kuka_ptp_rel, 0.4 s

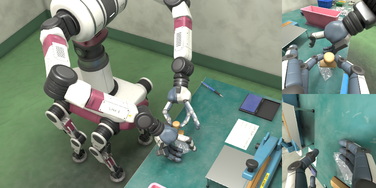R joints 112 48 49 85 -103 -18 -149, 741 -313 44, 60 22 -77, -72 -26 -64, 55, tips 0 -37 145, 23 35 147, 0 36 146, -23 35 147. L joints 104 -6 59 62 -14 -7 28, 672 -255 111, 30 -81 -50, -94 -34 0, 23, tips 0 21 144, 23 -87 141, 0 -19 146, -23 -81 144. Torso joints 145. Camera 1226 -1113 1268, -46 56 -69, 83 54 -12

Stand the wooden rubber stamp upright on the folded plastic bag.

R: PTP_REL {A1 0.18, A2 0.13, A3 0.03, A4 0.20, A5 -0.16, A6 -0.10, A7 0.12}
R: GRIP(54.9)
L: PTP_REL {A1 0.75, A2 -0.50, A3 -1.51, A4 0.55, A5 7.26, A6 1.87, A7 -4.74}
L: GRIP(7.7)
